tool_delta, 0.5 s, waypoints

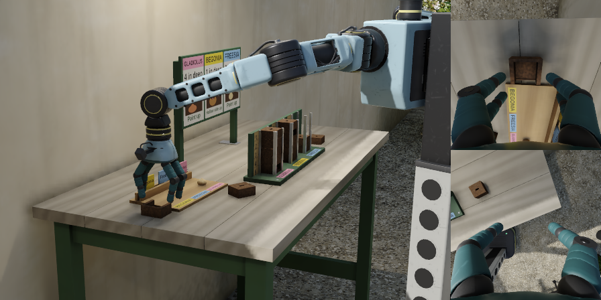R 572 259 2204, -17 97 18, 73 0 69, 69, tips 19 -43 131, 19 43 131, -19 92 115, -19 -92 115. L -157 450 1419, 0 100 -2, -90 1 44, 62, tips 19 39 132, 19 -39 132, -19 -40 132, -19 62 131. Base. Camera 498, 0 24 97, 100 0 0

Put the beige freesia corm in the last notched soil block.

R500500500500500500499i500501500m500500500r500501500 L486496497500500500482t500491500i500509499m500511499r500480500 B500500500
